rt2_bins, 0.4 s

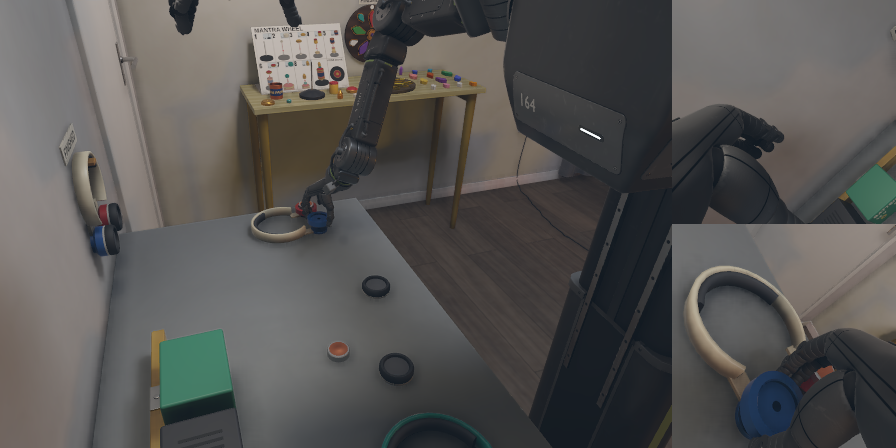R 316 -491 33, 0 0 -100, 60 -80 0, 47, tips 13 9 104, 20 68 105, 5 68 105, -8 35 48, -18 35 43. L 474 -30 528, 0 0 -100, -100 0 0, 81, tips 13 10 103, 18 -89 104, 3 -90 105, -11 -90 102, -24 -88 86. Base. Camera 495 452 587, -20 -84 -51, -97 23 0

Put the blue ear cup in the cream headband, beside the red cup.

0 128 128 121 128 128 128 152 128 128 128 128 128 128 128 128 128 128 128 128 128 128 128 128 128 128 128 128 128 0 128 128 128 128 128 128 128 128 128 128 128 128 128 128 128 128 128 128
